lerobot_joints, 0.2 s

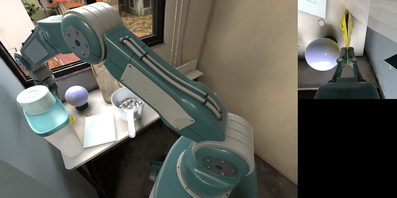R joints 1 51 66 0 62 -152, 664 -10 878, 1 0 -100, 49 87 0, 2. Base. Camera 98 221 1311, 32 -65 -69, -90 -43 -2
{"j1.pos": 0.9, "j2.pos": 50.8, "j3.pos": 66.4, "j4.pos": -0.1, "j5.pos": 62.2, "j6.pos": -151.8, "grip.pos": 2, "forward.pos": 0.0, "left.pos": 0.0, "turn_left.pos": 0.0}

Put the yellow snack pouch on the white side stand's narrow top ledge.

{"j1.pos": 1.0, "j2.pos": 50.6, "j3.pos": 65.2, "j4.pos": -0.1, "j5.pos": 63.6, "j6.pos": -151.8, "grip.pos": 0, "forward.pos": 0.0, "left.pos": 0.0, "turn_left.pos": 0.0}
